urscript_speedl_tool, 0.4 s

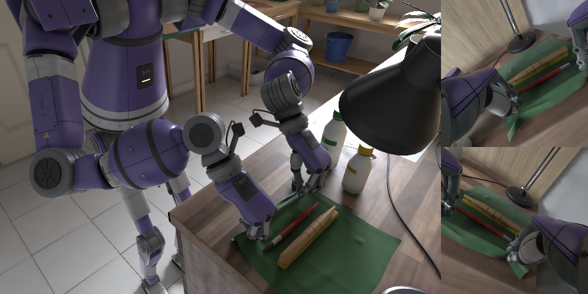R 70 476 374, 7 100 3, 69 -2 -72, 0, tips 15 38 126, 23 49 125, 6 50 126, -10 44 55. L 187 476 486, -3 100 -7, -70 3 72, 0, tips 15 -43 124, 24 -51 125, 6 -50 125, -10 -41 63. Base. Camera 675, 0 59 81, 100 0 0

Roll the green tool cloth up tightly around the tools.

speedl(in_tool([-0.002, -0.023, -0.001, 0.01, -0.02, 0.00]), a=5) # right
rq_move(255) # right
set_thumb([0.000, 0.000, 0.000]) # right
set_index([0.000, 0.000, 0.000]) # right
set_middle([0.000, 0.000, 0.000]) # right
set_ring([0.000, 0.000, 0.000]) # right
speedl(in_tool([0.000, 0.025, 0.001, -0.05, -0.01, 0.00]), a=5) # left
rq_move(255) # left
set_thumb([0.000, -0.003, -0.001]) # left
set_index([0.000, 0.000, 0.000]) # left
set_middle([0.000, 0.000, 0.000]) # left
set_ring([0.000, -0.003, -0.004]) # left
set_base([0.000, 0.000, 0.000])
